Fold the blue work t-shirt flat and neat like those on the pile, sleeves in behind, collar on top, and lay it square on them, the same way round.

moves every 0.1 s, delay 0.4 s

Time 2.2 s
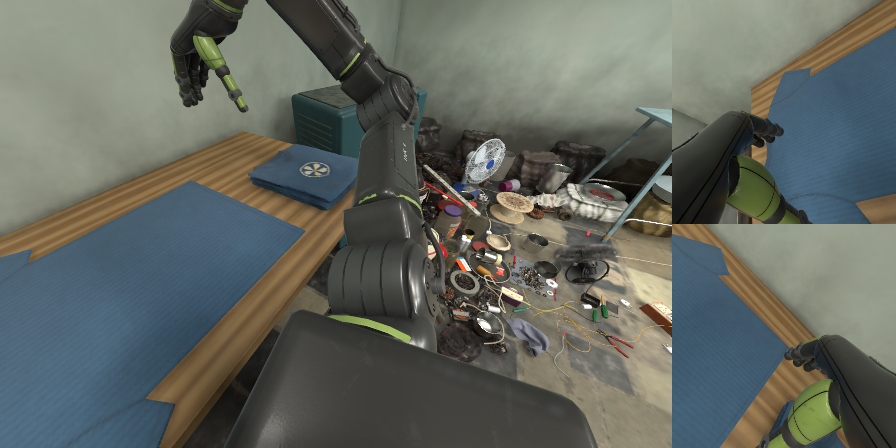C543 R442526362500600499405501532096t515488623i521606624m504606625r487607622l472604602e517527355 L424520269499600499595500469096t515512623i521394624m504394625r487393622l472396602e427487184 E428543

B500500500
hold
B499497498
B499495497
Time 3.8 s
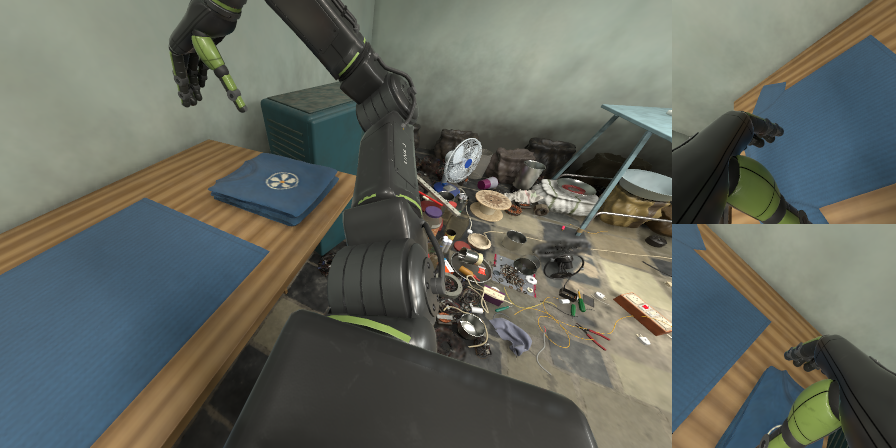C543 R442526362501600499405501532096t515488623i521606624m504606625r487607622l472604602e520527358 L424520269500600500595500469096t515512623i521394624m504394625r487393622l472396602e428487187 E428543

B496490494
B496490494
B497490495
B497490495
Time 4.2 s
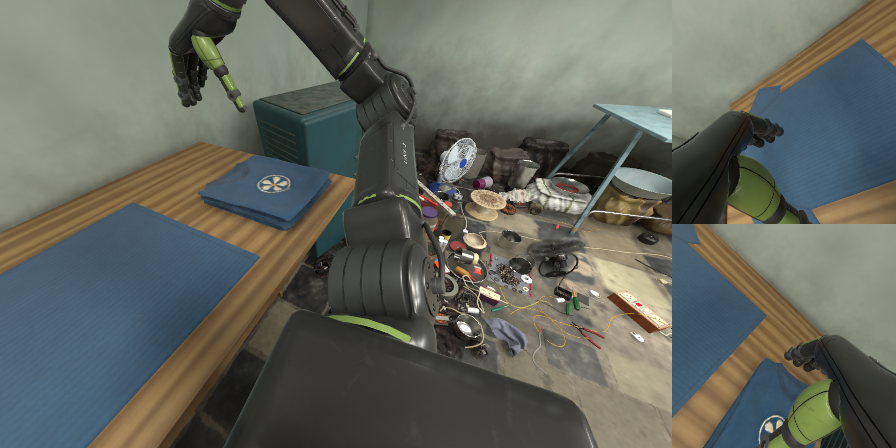C543 R442526362501600499405501532096t515488623i521606624m504606625r487607622l472604602e520527358 L424520269500600500595500469096t515512623i521394624m504394625r487393622l472396602e428487187 E428543

B496490494
B496490494
B497491495
B497492496
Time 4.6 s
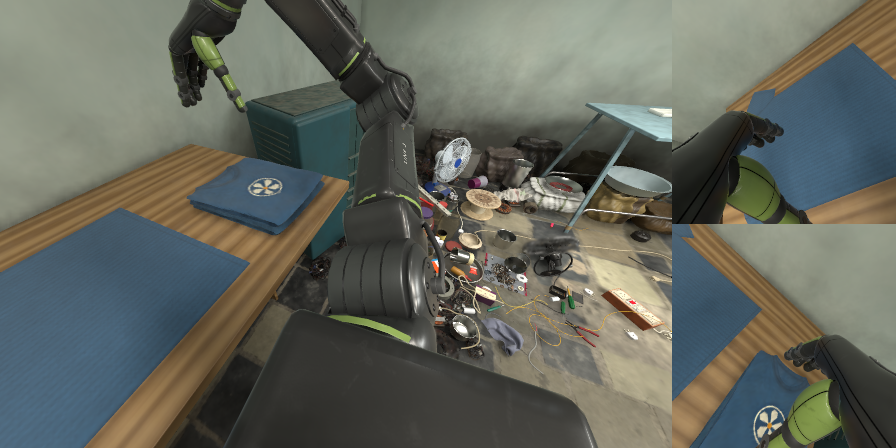C543 R442526362500600499405501532096t515488623i521606624m504606625r487607622l472604602e520527358 L424520269500600500595500469096t515512623i521394624m504394625r487393622l472396602e428487187 E428543

B497492496
B497492496
B497493496
B498494496
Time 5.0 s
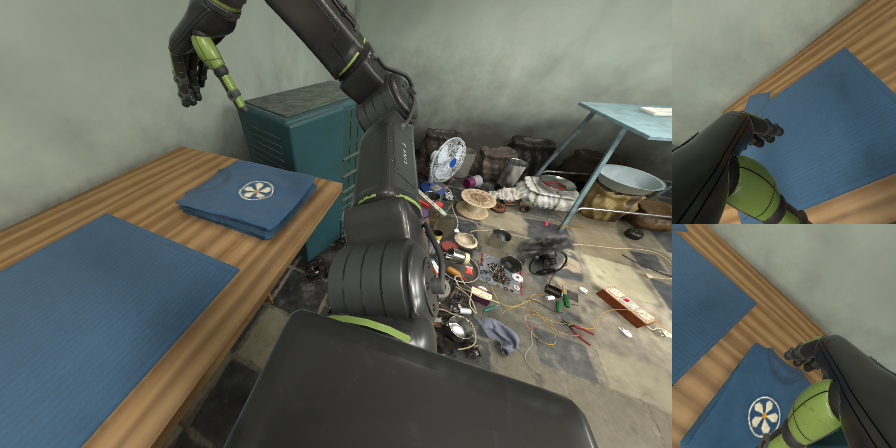C543 R442526362500600499405501532096t515488623i521606624m504606625r487607622l472604602e520527357 L424520269499600500595500469096t515512623i521394624m504394625r487393622l472396602e428487187 E428543

B498495497
B498495497
B498496498
B499497498
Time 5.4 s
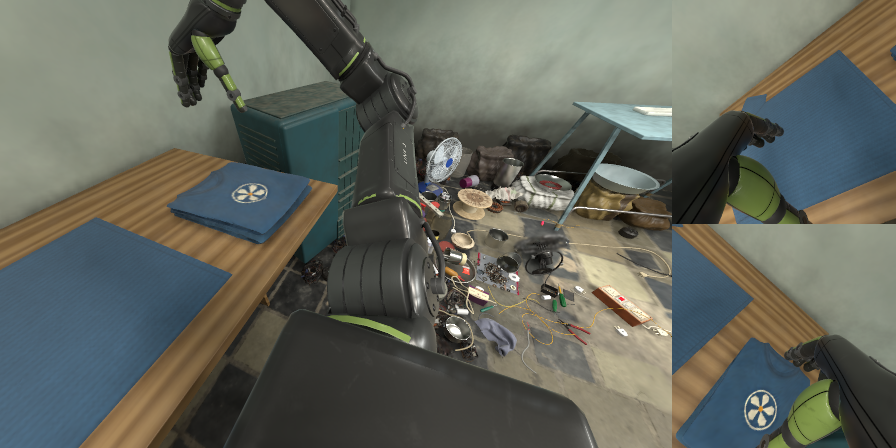C543 R442526362501600499405501532096t515488623i521606624m504606625r487607622l472604602e520527358 L424520269500600500595500469096t515512623i521394624m504394625r487393622l472396602e428487187 E428543

B500498499
hold
hold
hold
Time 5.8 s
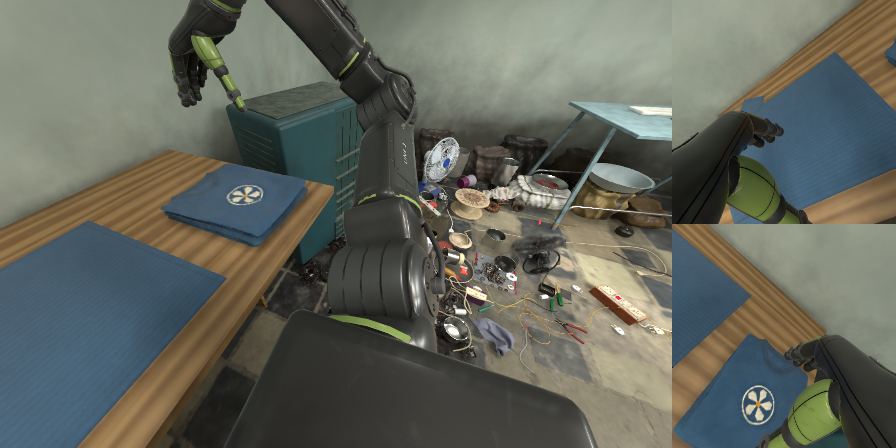C543 R442526362500600499405501532096t515488623i521606624m504606625r487607622l472604602e520527358 L424520269500600500595500469096t515512623i521394624m504394625r487393622l472396602e428487187 E428543

hold
hold
hold
hold
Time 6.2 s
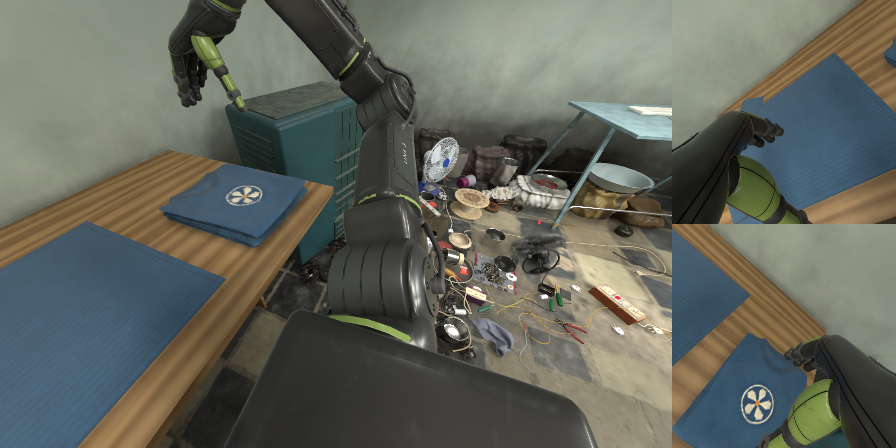C543 R442526362501600499405501532096t515488623i521606624m504606625r487607622l472604602e521527358 L424520269500600500595500469096t515512623i521394624m504394625r487393622l472396602e428487187 E428543

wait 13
R500498499
R500495499e500497500 L500495499e500496501
R500489499e501491500 L500490499e500490501
R500484498e501485500 L500484499e500484501
R500479498e500481500 L500479498e501480501
R500474499e499477500 L500474498e502478502
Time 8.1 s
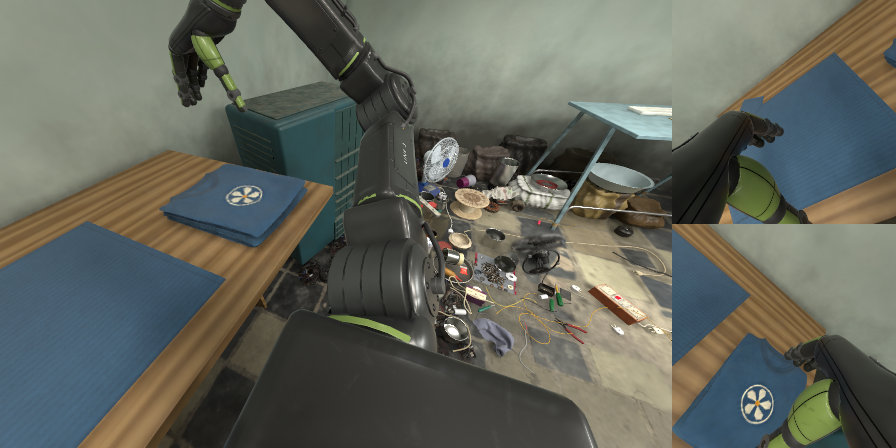C543 R442525362501600499405501532096t515488623i521606624m504606625r487607622l472604602e520527358 L424520269500600500595500469096t515512623i521394624m504394625r487393622l472396602e428487187 E428543

R500473499e498477499 L500473499e502478502
R500476499e499479500 L500477499e501479502
R500479499e501480500 L500479499e500479502
R500478499e501480500 L500479499e500479501
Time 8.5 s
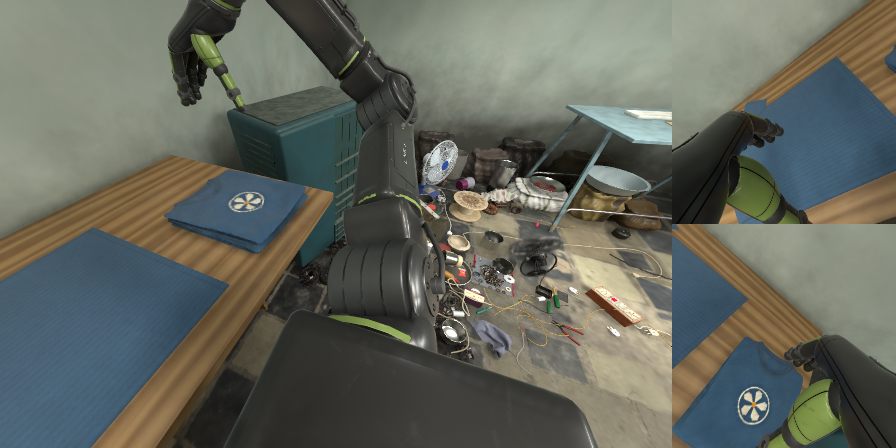C543 R442525362501600499405501532096t515488623i521606624m504606625r487607622l472604602e520528358 L424520269500600500595500469096t515512623i521394624m504394625r487393622l472396602e428488187 E428543

R500477498e500480500 L500478499e501479501
R500479498e501481500 L500480498e500480501
R500479499e501481500 L500479498e500479501
R501479499e501481500 L501479498e500479501
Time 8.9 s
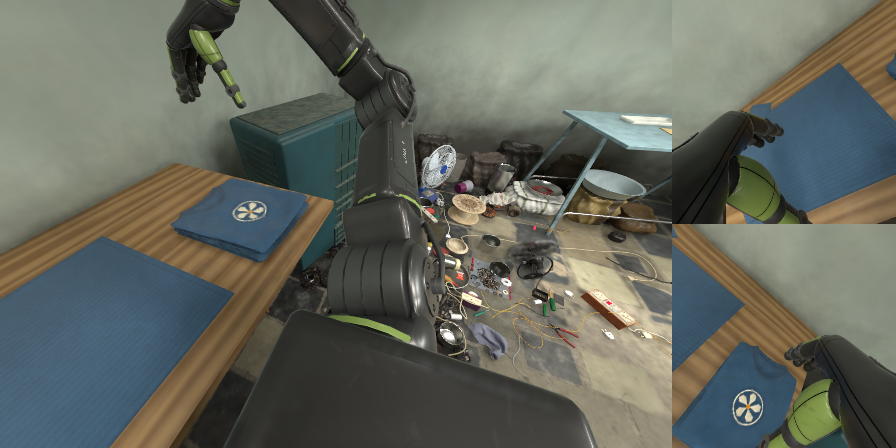C543 R442524362501600499405501532096t515488623i521606624m504606625r487607622l472604602e520527358 L424519269500600500595500469096t515512623i521394624m504394625r487393622l472396602e429488188 E428543

R501478499e501480500 L501478499e501479502
R501479498e501480500 L500479499e500480502
R500478498e500480500 L500479498e500479502
R500478499e500480500 L501479498e500479501
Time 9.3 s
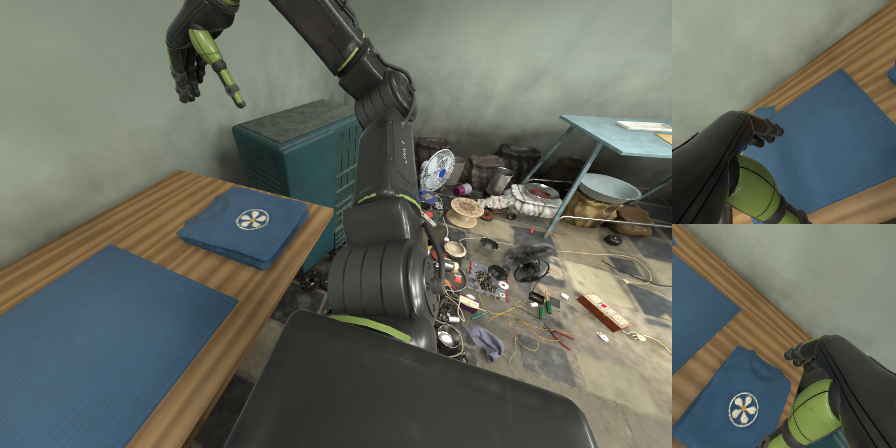C543 R442524362501600499405501532096t515488623i521606624m504606625r487607622l472604602e520527358 L424519269500600500595500469096t515512623i521394624m504394625r487393622l472396602e429488187 E428543

R500478499e500480500 L501479498e501479501
R501479498e501481500 L501480499e501480502
R501481498e501483501 L500481499e500480502
R501486498e503485501 L501485498e498481501
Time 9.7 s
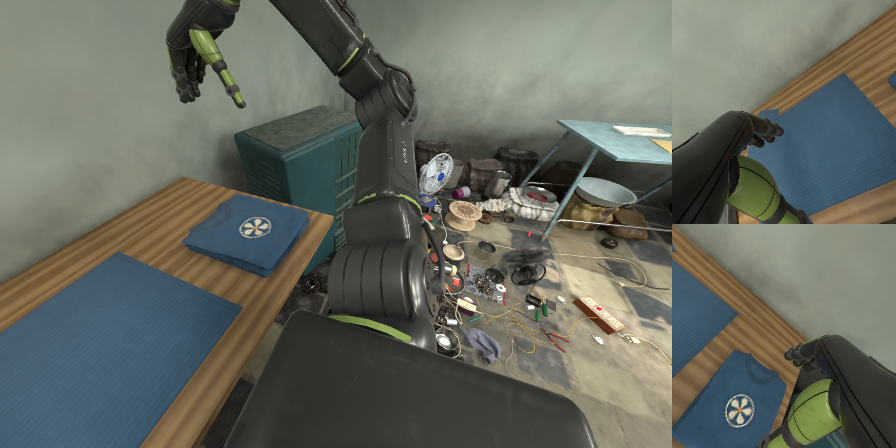C543 R442524362501600499405501532096t515488623i521606624m504606625r487607622l472604602e520527357 L424519269500600500595500469096t515512623i521394624m504394625r487393622l472396602e429488187 E428543

R501491499 L501492498e499488501
hold
R501499498
R501498498
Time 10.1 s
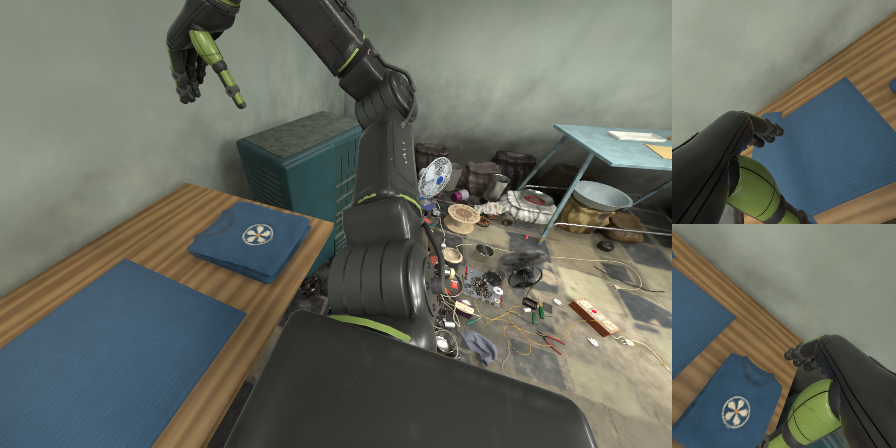C543 R442525362501600499405501532096t515488623i521606624m504606625r487607622l472604602e520527358 L424519269500600500595500469096t515512623i521394624m504394625r487393622l472396602e429488187 E428543

hold
hold
E505500
E524503
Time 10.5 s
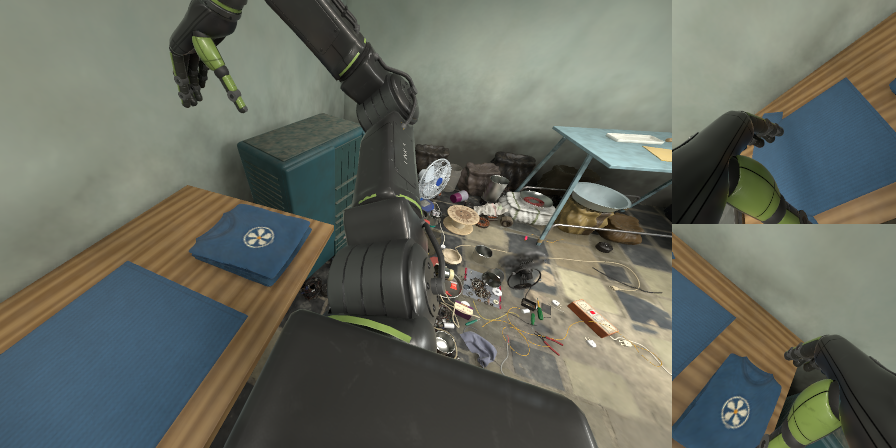C543 R442526362501600499405501532096t515488623i521606624m504606625r487607622l472604602e521527358 L424521269500600500595500469096t515512623i521394624m504394625r487393622l472396602e428487187 E428543

E554506
E587510
E617514
E639517
E650518
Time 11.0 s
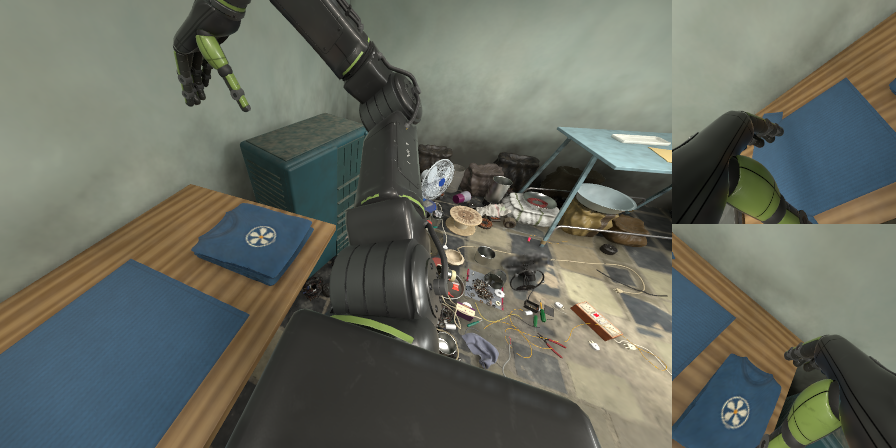C543 R446526363501600499406501534096t515488623i521606624m504606625r487607622l472604602e524526357 L425520271500600500594500467096t515512623i521394624m504394625r487393622l472396602e427487189 E430543

E650518
E638517
E616514
E585510
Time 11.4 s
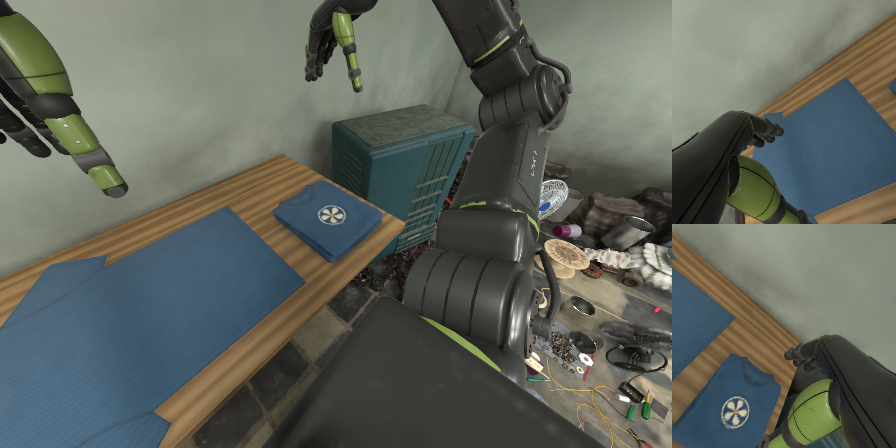C546 R508524374500600499429501571096t515488623i521606624m504606625r487607622l472604602e576525335 L449519299499600500571500430096t515512623i521394624m504394625r487393622l472396602e417486224 E455546

E550506
hold
hold
hold
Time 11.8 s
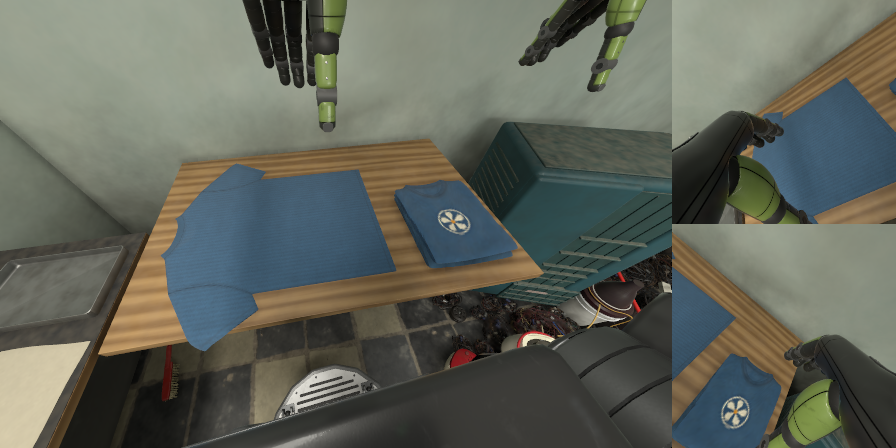C550 R588523344500600499483501599096t515488623i521606624m504606625r487607622l472604602e622524273 L497518316499600500518500402096t515512623i521394624m504394625r487393622l472396602e428484273 E490550

hold
hold
hold
R494502499t500506501i500494501m500493500r500493500l500495503 L493502502t500494501i500506501m500507500r500507500l500505503
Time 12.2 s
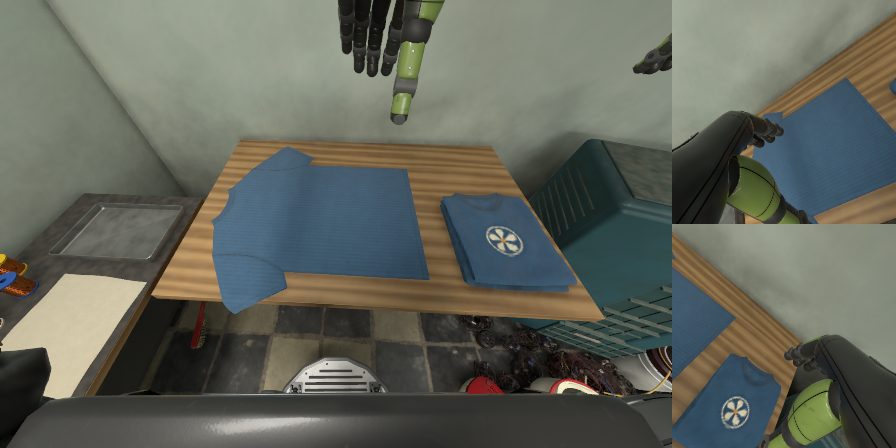C552 R606523327499600499500501600096t515488623i521606624m504606625r487607622l472604602e627524252 L512518315500600500501500400096t515512623i521394624m504394625r487393622l472396602e436484285 E500552

R490506500t500512501i500488501m500488500r500488500l500491505 L486506504t500489501i500512501m500512500r500512500l500509505
R487509502i500486501m500488500r500488500 L482509506t500489501i500514501m500512500r500512500
R485510502t500513500i500488500m500488500r500488500l501490504 L480510507500501500500t500487500i500512500m500512500r500512500l501510504
R484512502500501500500t500512500i500489500m500488500r500488500l501490503 L478512508t500488500i500511500m500512500r500512500l501510503
R484514502t500513500i500489500m500488500r500488500l501491502 L477514508t500488500i500511500m500512500r500512500l501509502
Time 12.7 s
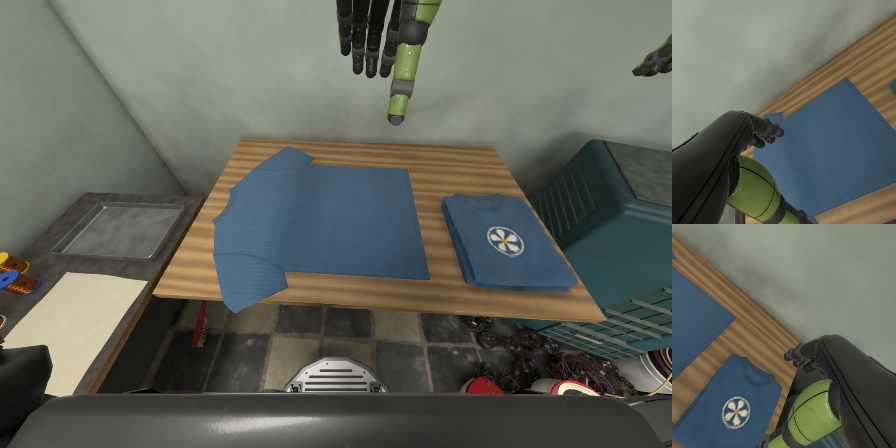C552 R605524327499600499500501600096t515491624i521602625m504603625r488603622l472602604e627524251 L510518316499600500501500400096t515509624i521398625m504397625r488397622l472398604e435484285 E500552

R482516502t500513500i500489500m500488500r500488500l500487501 L475516508t500487500i500511500m500512500r500512500l500513501
R481517502t500505500i500499500m500499500r500495500l500494500 L474517508500501500500t500496500i500501500m500501500r500505500l500506500
R480519502500501500500t501518498i500492499m500496499r500495500l500495500 L472519508t501481498i500508499m500504499r500505500l500505500
R479521502t500502500i500496500m500495500r500497500l500497500 L471521509t500497500i500504500m500504500r500504500l500503500
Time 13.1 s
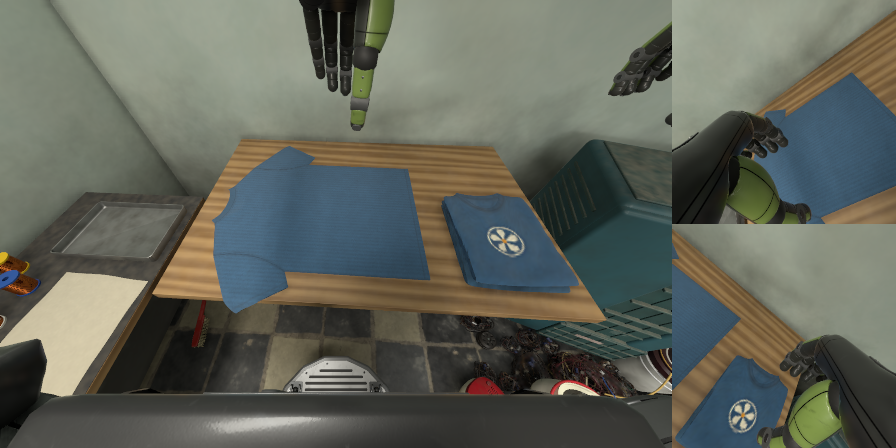C552 R599529329500600499501501600064t515507624i521586626m504587625r488587622l473589609e628525251 L502524320500600500500500400065t515493624i521414626m504413625r488413622l473411609e427488287 E500552

R478523502501501500500t500501500m500495500l500497500 L469523508500501500500t500498500m500505500l500503500
R478524502t500501500i500498500m500499500r500498500 L469524507t500499500i500502500m500501500r500502500e471516497
R478525501500501500500t500498500i501500500m500499500 L469526506t500502500i501500500m500502500
R478527501i500501500 L469527506500501500500i500499500
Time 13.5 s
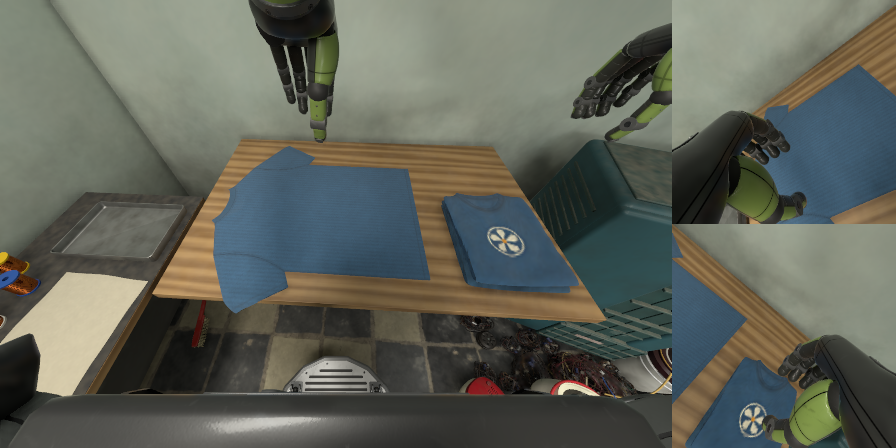C552 R591537330500600499502501600043t515521624i521577625m504580625r488578622l473580609e628527252 L491532324500600500499500400043t516479624i521423625m504420625r488421622l473420609e416493289 E500552

R478528501500501500500i500501500 L469529505i500499500
R478529501e499500505 L469530504500501500500
R479530501e499499505 L470531502
R480531500501501500500e498500507 L470532501500501500500
